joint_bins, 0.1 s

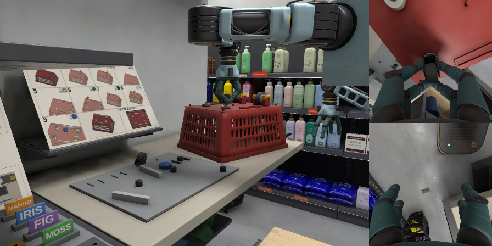R joints -12 15 7 126 17 -114 -87, 334 -302 46, 0 0 -100, 0 100 0, 112, tips 19 -66 131, 19 66 131, -19 66 131, -19 -66 131. L joints 91 57 -90 115 -89 90 -58, 433 210 213, 0 0 -100, -42 -91 0, 19, tips 18 18 130, 19 -17 130, -19 -5 126, -19 5 126. Torso joints 743. Base. Camera -363 887 303, 84 -51 -17, -52 -85 0

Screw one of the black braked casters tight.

128 128 128 128 128 128 128 255 128 128 128 128 128 128 128 128 128 128 128 128 129 128 126 126 129 127 86 10 128 128 128 128 128 128 128 128 128 128 128 128 128 128 128 128
